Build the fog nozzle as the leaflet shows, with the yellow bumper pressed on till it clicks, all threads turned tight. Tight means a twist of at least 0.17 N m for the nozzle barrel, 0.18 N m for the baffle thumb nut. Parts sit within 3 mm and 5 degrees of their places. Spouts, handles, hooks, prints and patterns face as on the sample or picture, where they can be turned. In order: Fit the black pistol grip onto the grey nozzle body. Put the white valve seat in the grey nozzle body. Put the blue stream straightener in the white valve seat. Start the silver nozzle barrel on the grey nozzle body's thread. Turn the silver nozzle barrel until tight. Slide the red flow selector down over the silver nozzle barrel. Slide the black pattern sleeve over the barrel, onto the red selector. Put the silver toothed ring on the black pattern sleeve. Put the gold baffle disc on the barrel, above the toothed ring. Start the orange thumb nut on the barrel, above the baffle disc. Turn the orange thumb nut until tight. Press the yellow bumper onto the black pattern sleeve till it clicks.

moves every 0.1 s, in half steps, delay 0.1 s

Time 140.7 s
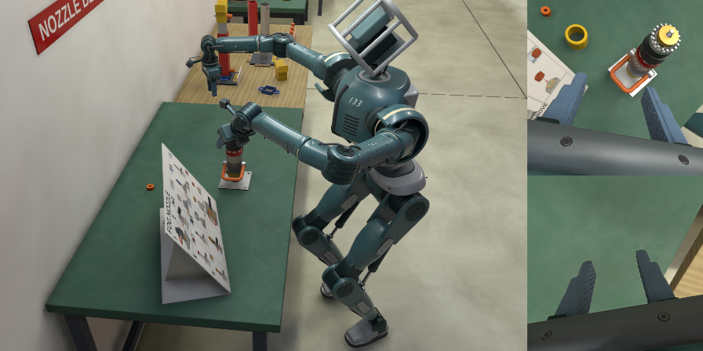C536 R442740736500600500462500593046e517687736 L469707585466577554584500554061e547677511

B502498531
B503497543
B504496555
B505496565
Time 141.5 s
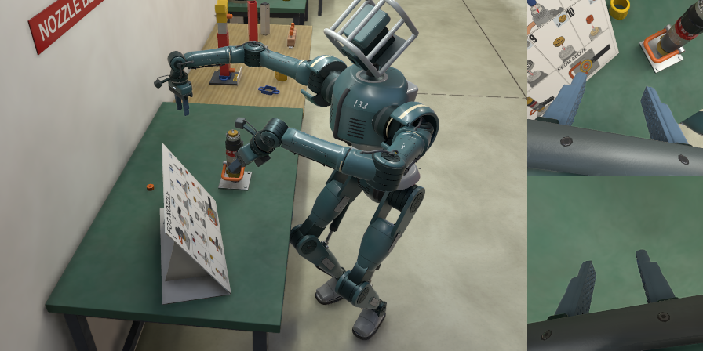C536 R413740690500600500438500578046e485687711 L481707553452576543566500575061e577677503

B505496577
B505496574
B505496566
B504496559
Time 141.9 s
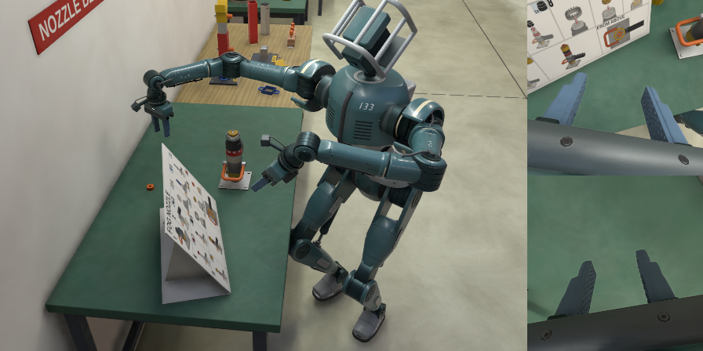C536 R401740649500600500422500563046e466687686 L497707531443576531548500588061e601677504

B503497549
B503498537
B502498524
hold
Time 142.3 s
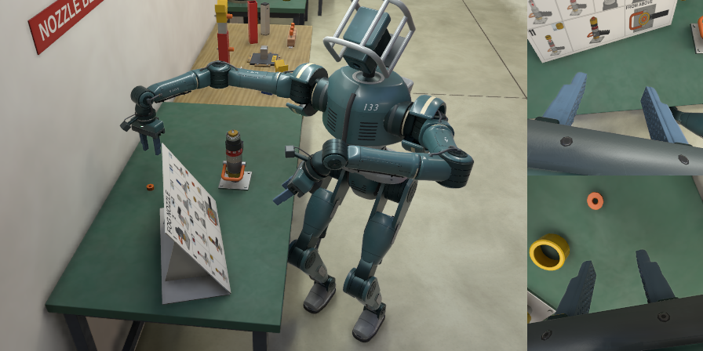C536 R397740621500600500414500550046e456687667 L510707518439576522534500594061e617677507

L500500502
hold
hold
hold
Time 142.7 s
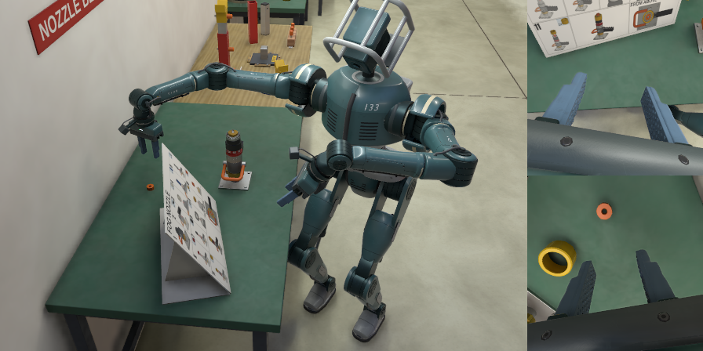C536 R397740618500600500413500549046e455687665 L512707517439577521533500594061e619677507

R498512494500494500500
R495526486500486500500
R493544474500476500500
R489556467500468500500
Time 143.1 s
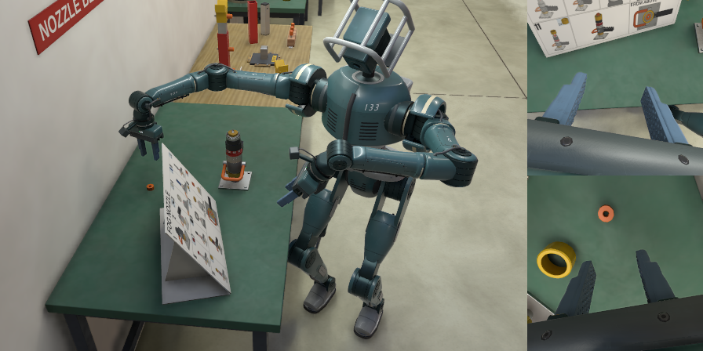C536 R397742616500600500411500545046e455688664 L512707517439577521533500594061e619677507

R490566465500468500500
R491572470500470500500
R495562480500480500500
R496546490
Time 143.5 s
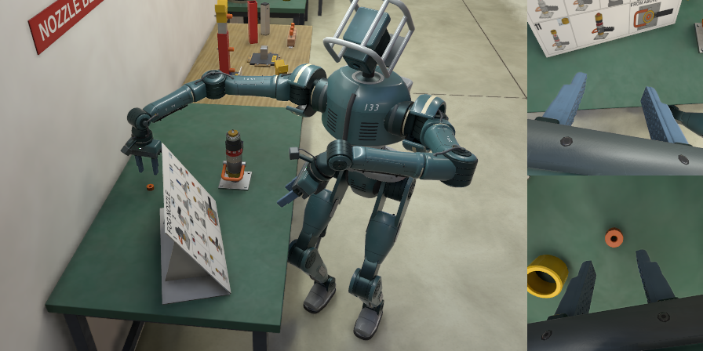C536 R395755610500600500403500524046e454692656 L512708517439577521533500594061e619677507

R498524498500498500500
R500508500
hold
hold
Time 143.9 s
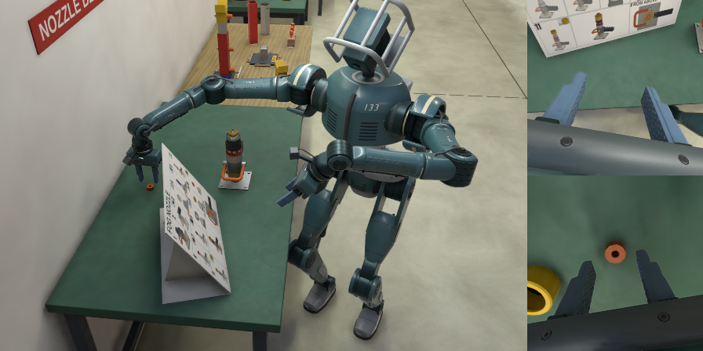C536 R394762609500600500402500520046e453694653 L512707517439577521533500594061e619677507

R500520500
R500540502
R500544502
R500532502
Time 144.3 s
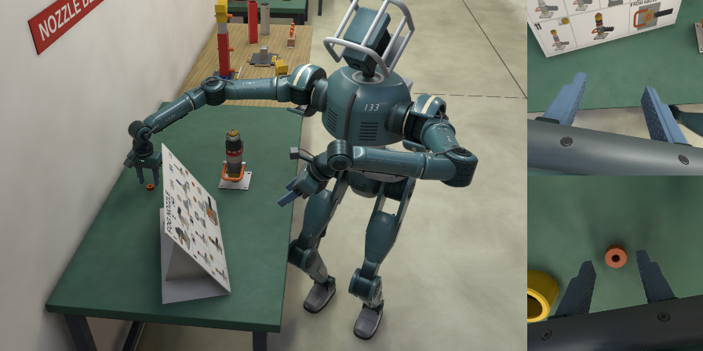C536 R394766609500600500402500520046e453696652 L512708517439577521533500594061e619677507

R500516502
R500506500
hold
R500500500500500500460
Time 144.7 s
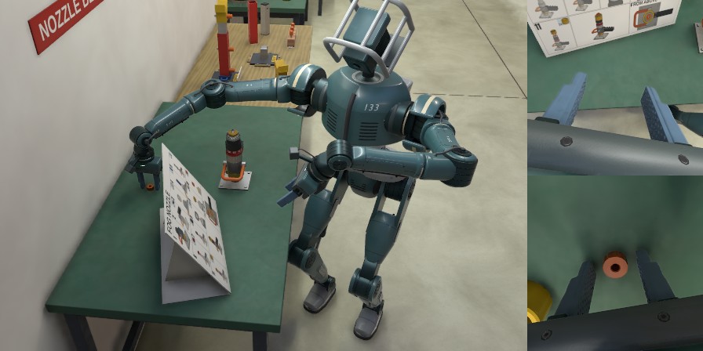C536 R394770609500600500402500520046e453697651 L512708517439577521533500594061e619677507

R500500500500500500460
R500500500500500500460
hold
hold
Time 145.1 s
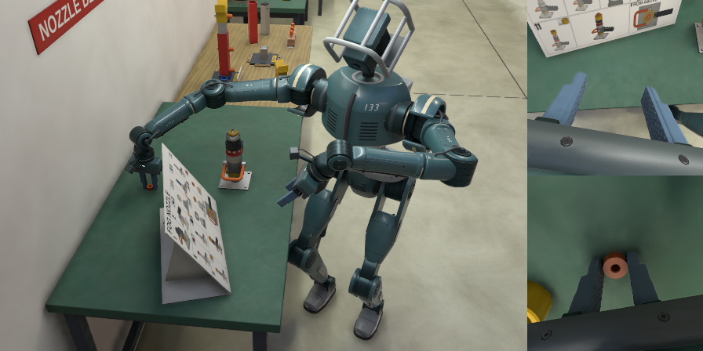C536 R394770609500600500402500520025e453697651 L512708517439577521533500594061e619677507

hold
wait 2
R500482500
R502460500500498500500
R504434502500492500500
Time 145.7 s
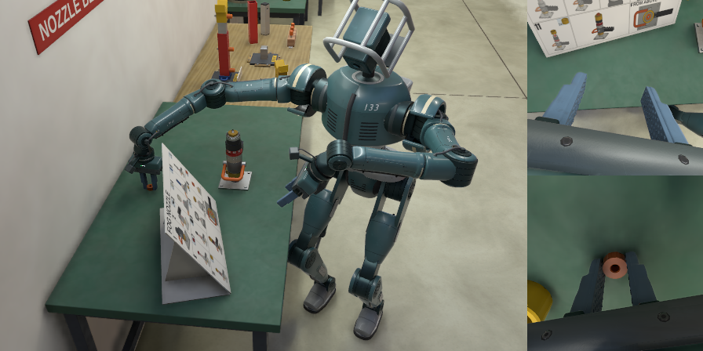C536 R394769609500600500402500520025e453697652 L512708517439577521533500594061e619677507

R506418504500486500500
R508406506500476500500
R512404507500470500500
R514402509500466498500
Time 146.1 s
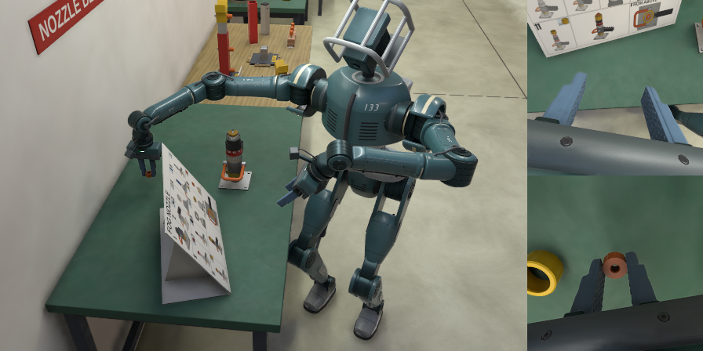C536 R395753609500600500401500510025e454691657 L512708517439577521533500594061e619677507

R514402507500466498500
R512406507502468500500e504466508
R512416507502470500500
R510434504500478498500
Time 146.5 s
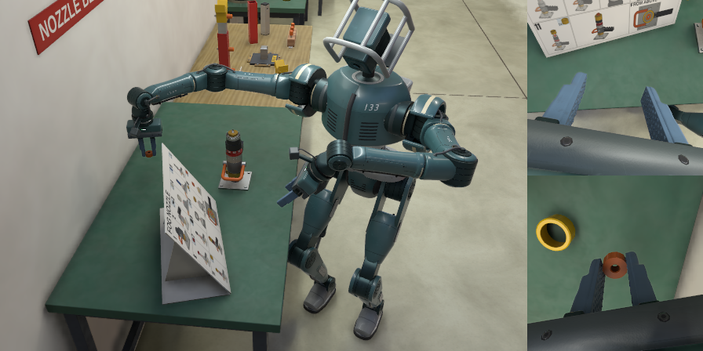C536 R398733611500600500401500486025e454685660 L512708517439577521533500594061e619677507

R508456504500484498500
R502480502
hold
hold
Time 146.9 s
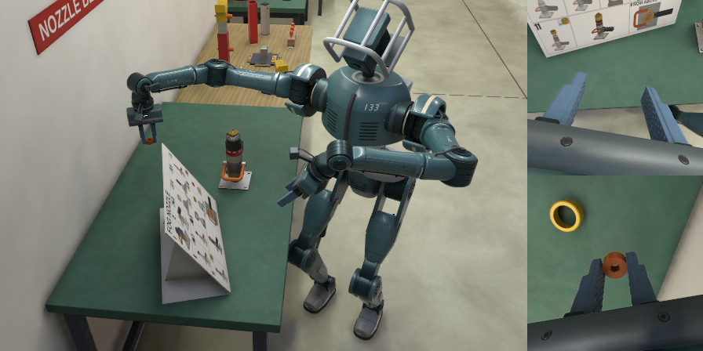C536 R400722612500600500404500473025e455682661 L512708517439577521533500594061e619677507

hold
hold
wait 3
B496499499
B486495495
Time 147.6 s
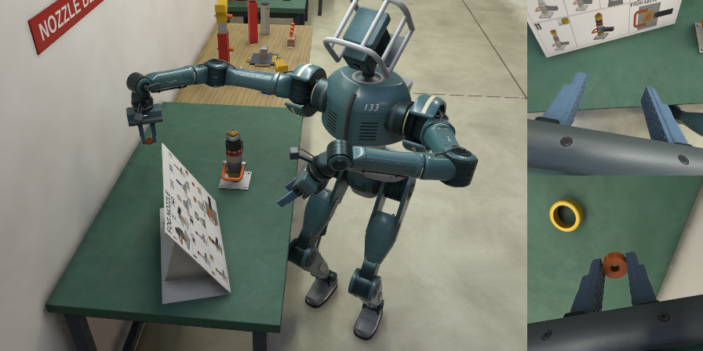C536 R400723612500600500404500474025e455682660 L512708517439577521533500594061e619677507

B471491489
B457486484
B448484482
R502500502 B443482481
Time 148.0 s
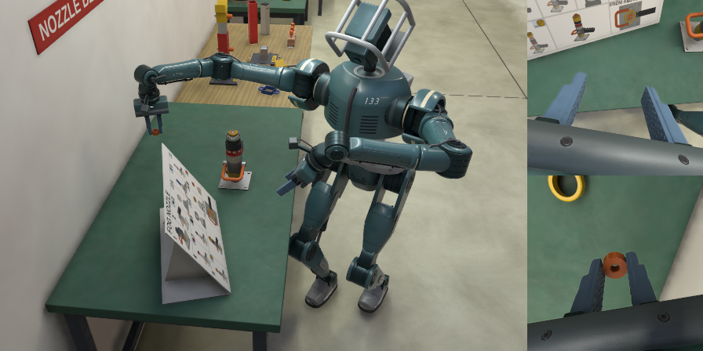C536 R403723631500600500403500477025e459682674 L512708533440576523536500593061e619677517

B445483481
B452485483
B464489487
B478493492
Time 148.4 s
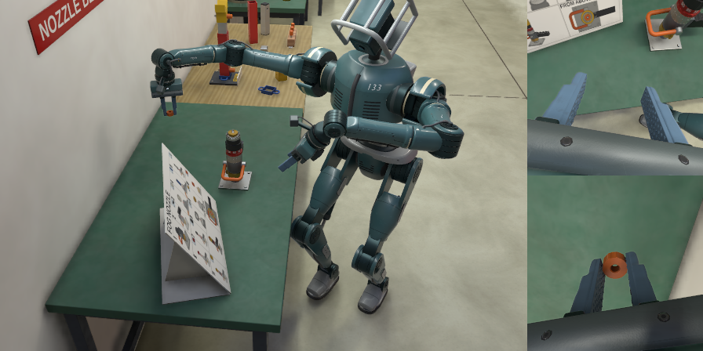C536 R411723663500600500402500482025e469682704 L514707559441577526541500591061e620676538

hold
R498500496
hold
hold
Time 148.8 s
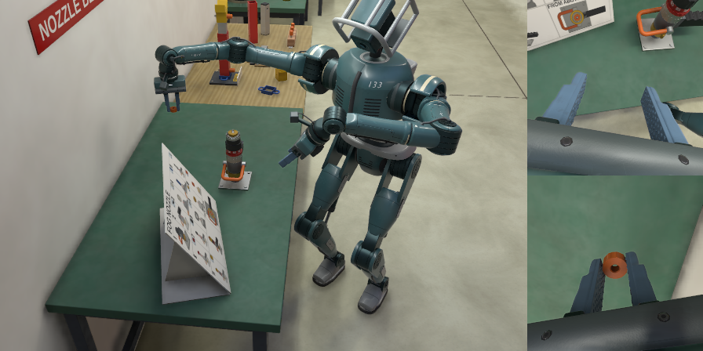C536 R412723667500600500401500483025e472682711 L514708562442577527541500591061e621676543

hold
hold
hold
R508496492500492500500
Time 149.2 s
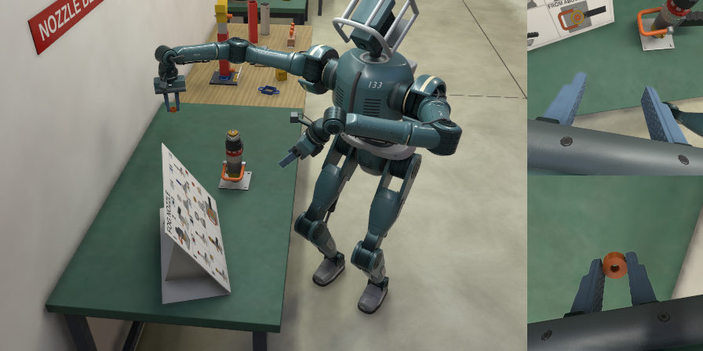C536 R412723667500600500401500483025e471682711 L515708562442577527542500591061e620677543

R519490485500484500500
R529484475500474500500
R537480468500468500500
R544478464500464498500
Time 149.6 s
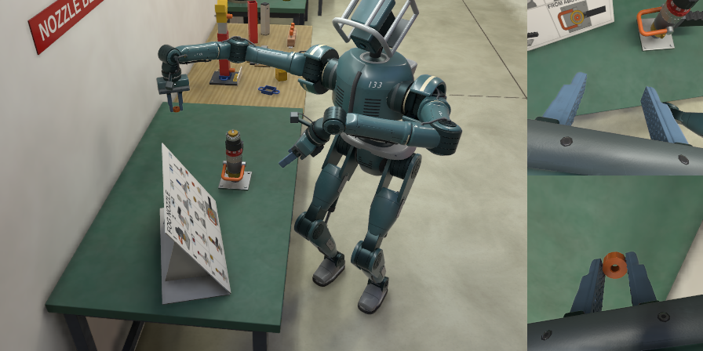C536 R416720664500600500405500470025e472682712 L515708563442577527542500591061e620677543

R544478462500462498500
R544478462500462498500
R544478462500462500500
R544478462500462500500
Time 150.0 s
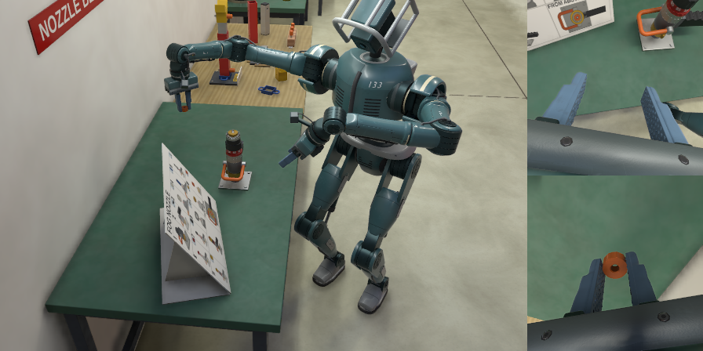C536 R426716656500600500416500445025e472681712 L515708563442577527542500591061e620677543

R544480462500460498500
R544482460500460498500
R544484462500462500500
R544484462500462500500
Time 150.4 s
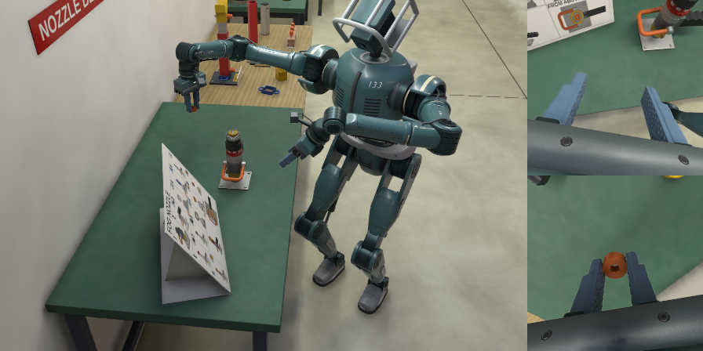C536 R435712648500600500435500424025e472680710 L515708563442577527542500591061e620677543

R544486462500462498500
R544490462500462498500e499486484
R544494462500462500500
R544494462498462500500
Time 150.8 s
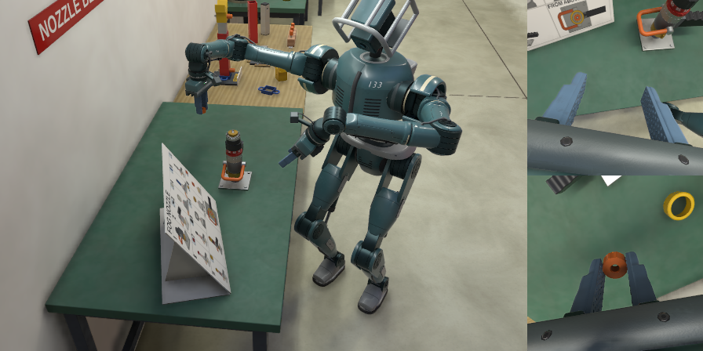C536 R444709640500600501459501409025e471678706 L514707563442577527542500591061e620676543

R544496462500462498500
R544498462500462498500
R544502462500462500500
R544504462500462500500
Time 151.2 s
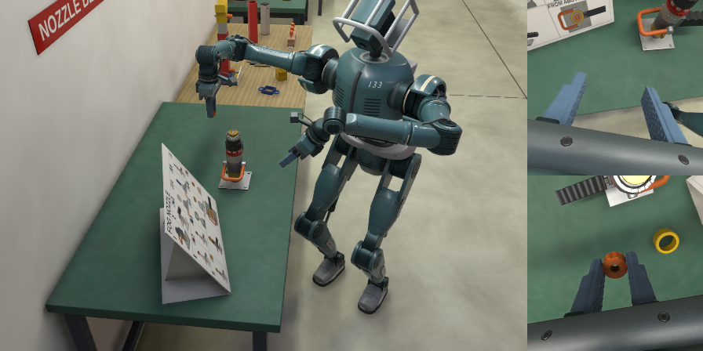C536 R453708632500600500485500401025e471676702 L515708563442577527542500591061e620676543

R544506462500462500500
R544506462500460498500
R542510464500462498500
R542512464500464498500
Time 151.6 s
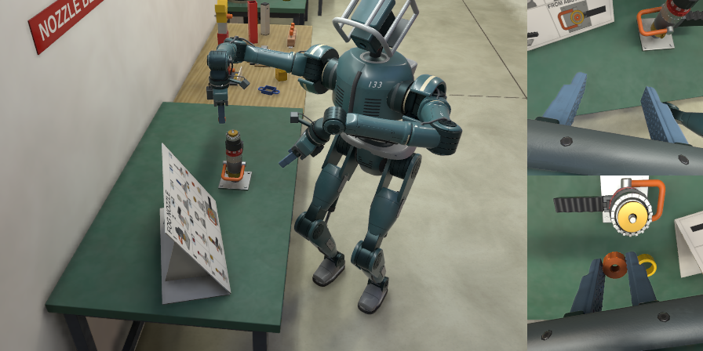C536 R463709625500600500513500401025e470676697 L515708563442577527542500591061e620676543

R540512466500466500500e501492476
R531510471498472500500e501494480
R521506481498482500500
R510504490500490500500
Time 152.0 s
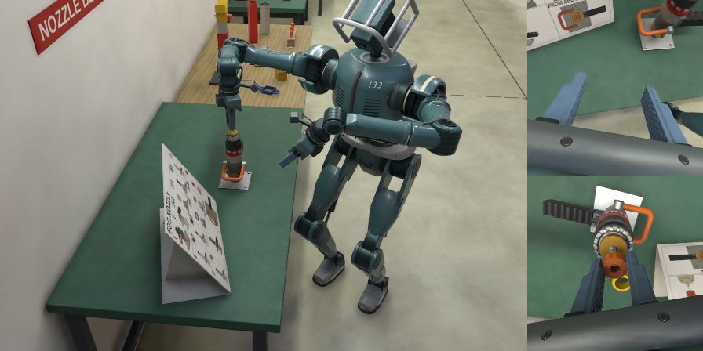C536 R470712618500600500535500406025e470675691 L515708563442577527542500591061e620677543

hold
hold
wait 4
R498498500
hold
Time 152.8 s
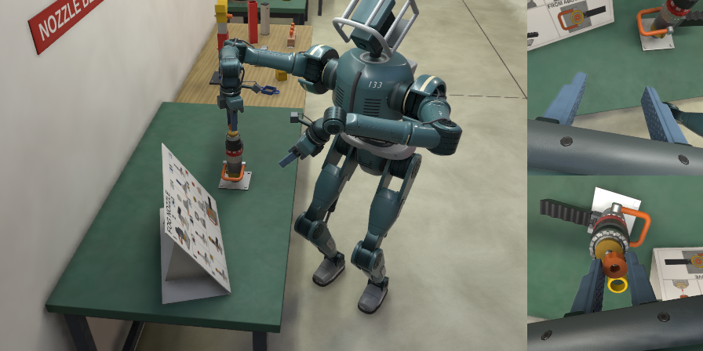C536 R471712617500600500538500407025e470675690 L515708563442577527542500591061e620676543

hold
hold
R500508506498500502500
R499514514498500504500
R499514512
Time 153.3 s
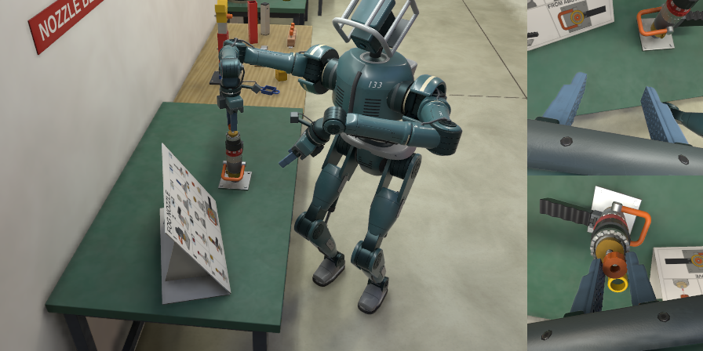C536 R471713618499600499538500407025e470675691 L515708563442577527542500591061e620676543

R500510506
R500510500
R500510500
R500508500
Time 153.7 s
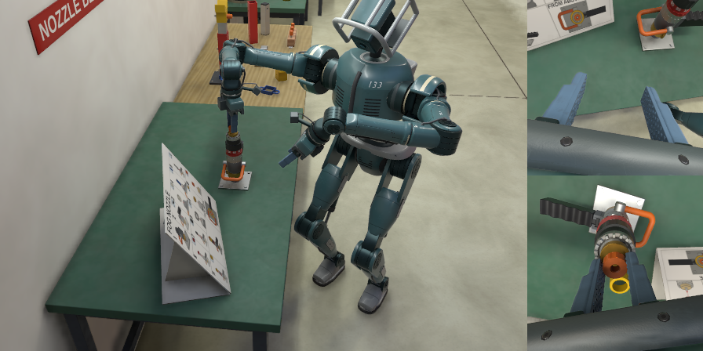C536 R471715619498600499537500407025e470677693 L515708563442577527542500591061e620677543

R500508500
hold
hold
R498504500498544500500
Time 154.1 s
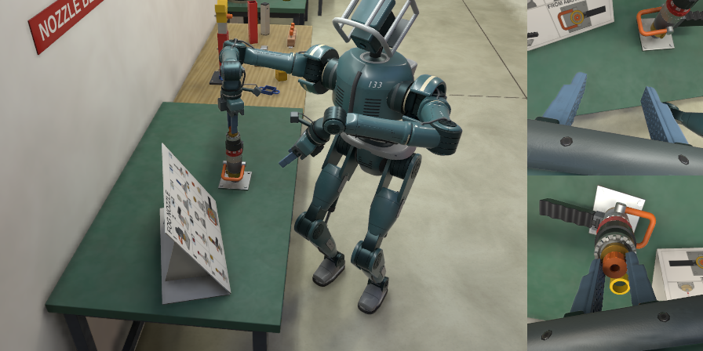C536 R471716619498600499537500407025e470677693 L515707563441577527542500591061e620676543

R498504500498588502500
R498504498498610502500e502490498
R498504498500610502500
R498504498500612502500
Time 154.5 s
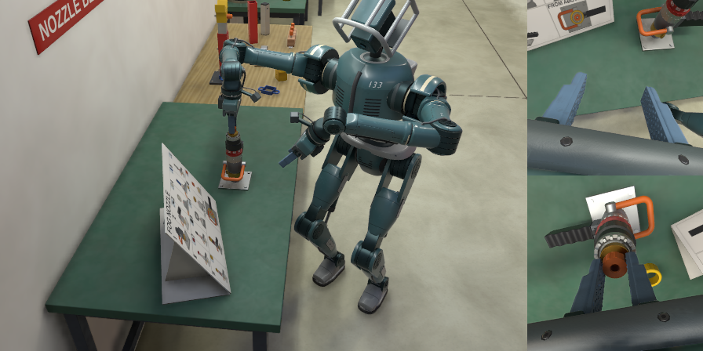C536 R471716620498600500480500402024e470676693 L515707563441577527542500591061e620677543

R498504500498612502500
R498504498498614502500
R498504498498612502500e502490498
R498504498498612504500
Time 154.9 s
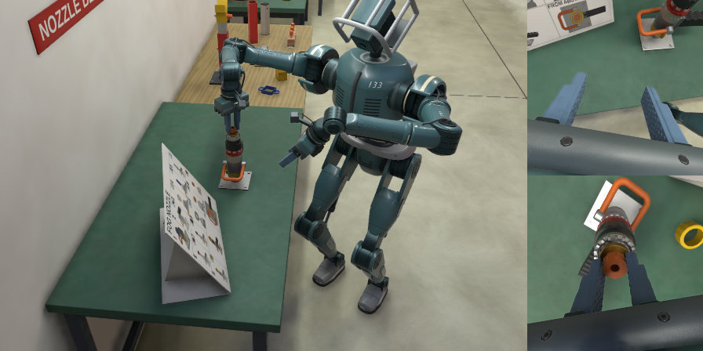C536 R471716620499600502416500446024e470675692 L515707563441577527542500591061e620677543

R498504498500612504500
R498504498500612504500
R498504498498612504500
R498504498498612504500e502492502
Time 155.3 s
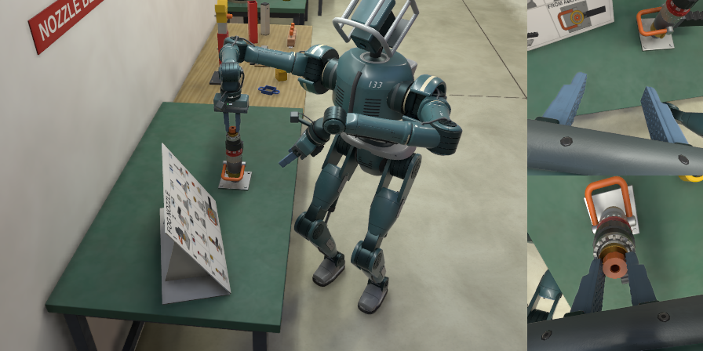C536 R471716620501600503402500521024e470674692 L515707563441577527542500591061e620677543

R498504500498612502500
R496504500500612502500
R496504500500612502500e502492502
R496504500500614504500
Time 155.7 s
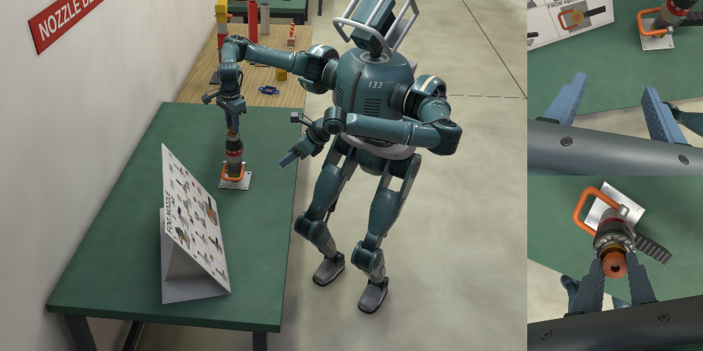C536 R471716620503600502446500584024e471673693 L515707563441576527542500591061e620676543

R498504500500612504500
R498504500500612502500
R498504500500612502500e504488504
R498504500500612502500
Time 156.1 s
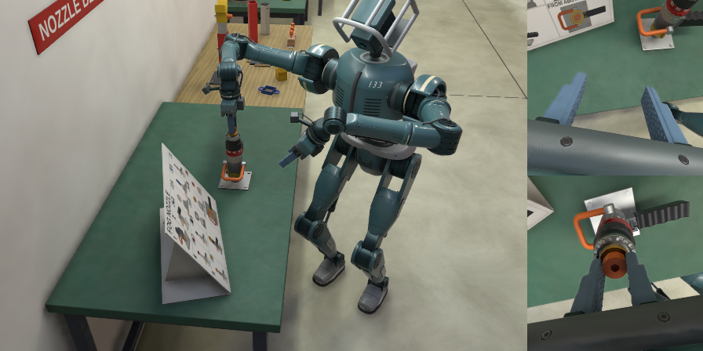C536 R471716619503600499522500597024e471671694 L515707563441577527542500591061e620676543

R498504500500612502500
R498504500500610502500
R498504500500604502500
R498504500500570502500
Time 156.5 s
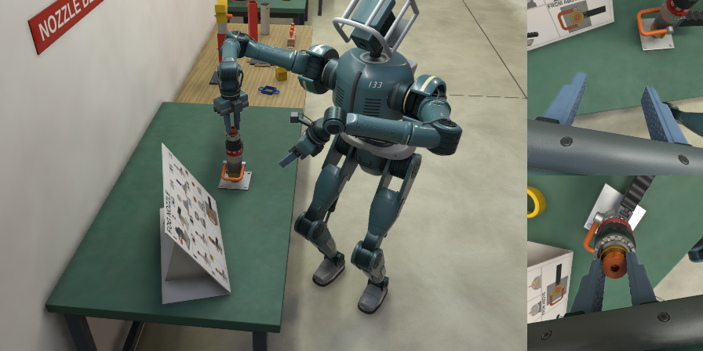C536 R471716619502600498585499553024e472670695 L515707563441577527542500591061e620677543

hold
R498504500500506500500
hold
R498504500500500500511
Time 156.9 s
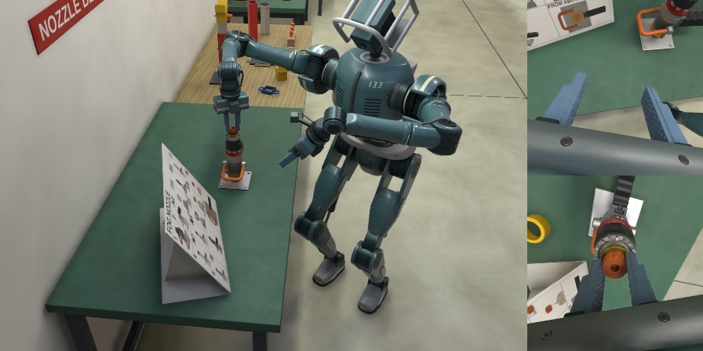C536 R471716619502600498594499534024e472669695 L515707563441576527542500591061e620676543

hold
hold
hold
R500498500500492500500
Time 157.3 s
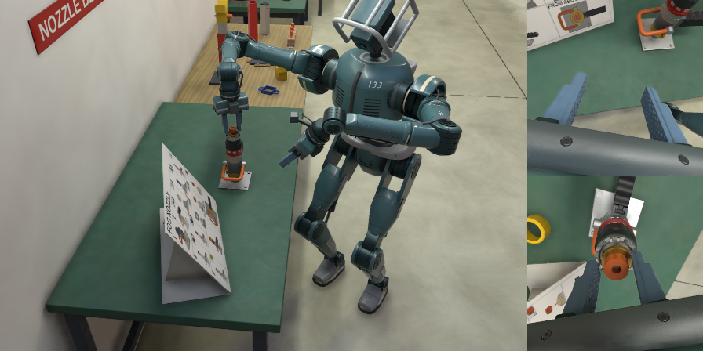C536 R471717619502600498594499534035e472669695 L515708563442577527542500591061e620677543

R500498500500456500500e502494500
R500500500500416500500
R502500500500392500500
R500500500502388498500
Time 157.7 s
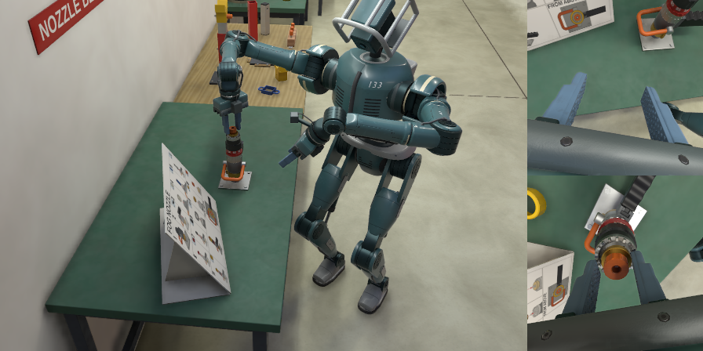C536 R471716619502600498573500568035e472669695 L515708563442577527542500591061e620677543

R500500502502388498500
R500500500500388500500
R500498500500388500500e498504494
R500500502502388498500
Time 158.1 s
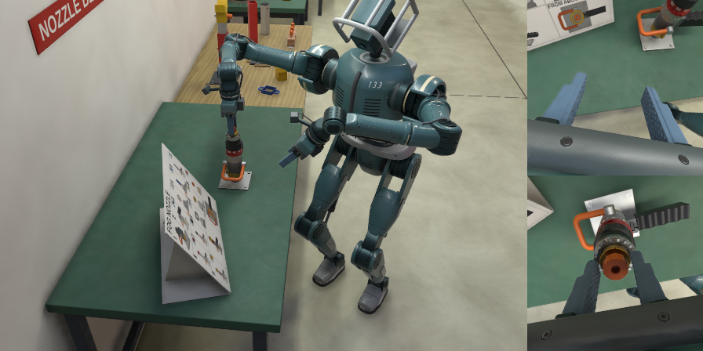C536 R471716619502600500502500600035e471671694 L515707563442577527542500591061e620677543

R500500500502388498500
R500500500500390498500
R500500500500388498500e500502498
R500500500500388498500
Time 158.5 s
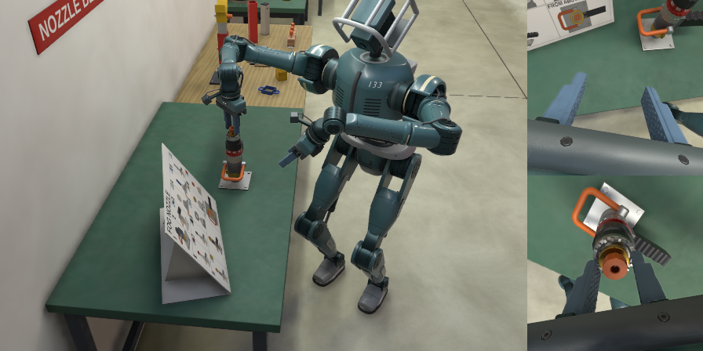C536 R471716620502600502429499571035e471673693 L515708563442577527542500591061e620676543

R500498500500388500500
R498500500500388500500
R498500500500388498500
R500500500502388498500e500500500
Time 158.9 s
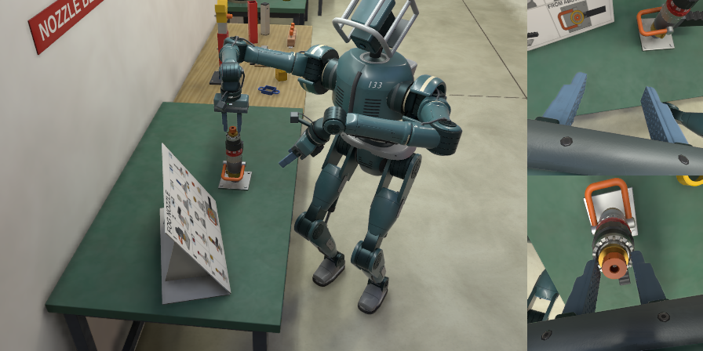C536 R471716620499600502400499498035e470674692 L515707563441577527542500591061e620677543

R500500500502388498500
R500500498500388500500
R500500498500388498500
R500500500502388498500
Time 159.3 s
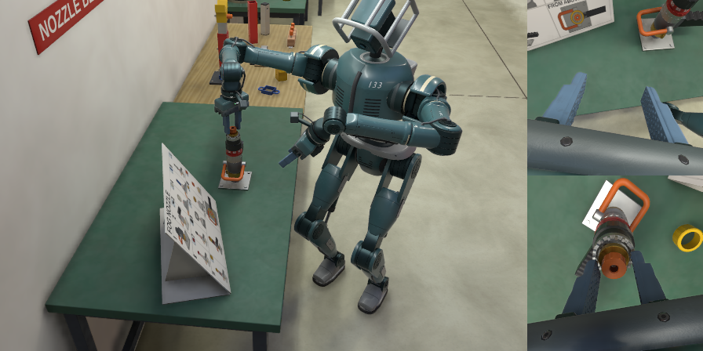C536 R471716619498600501432499427035e470675693 L515707563441577527542500591061e620677543

R500500500502388500500
R500500498500388500500e500502504
R500500498500388498500
R500498500502388498500
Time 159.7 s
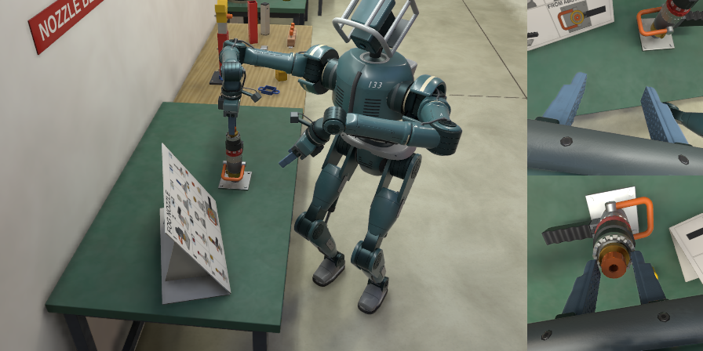C536 R471716619497600499506499400035e470677693 L515708563442577527542500591061e620677543

R502500500502390498500
R502500498500390498500
R500500500500388498500e500502502
R500500500502396500500
